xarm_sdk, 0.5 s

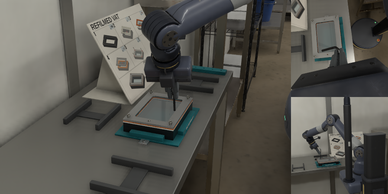R 469 294 1000, 1 -49 -87, -99 -14 7, 5. Base. Camera 220 1150 1382, 33 -85 -40, -94 -35 -1
arm.set_servo_cartesian([469.1, 293.6, 999.7, 175.2, -28.8, -79.5])
arm.set_gripper_position(36)
base.move(0.0, 0.0, 0.0)

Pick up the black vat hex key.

arm.set_servo_cartesian([471.5, 310.3, 985.1, 180.1, -35.0, -80.6])
arm.set_gripper_position(4)
base.move(-0.1, -0.2, 0.0)
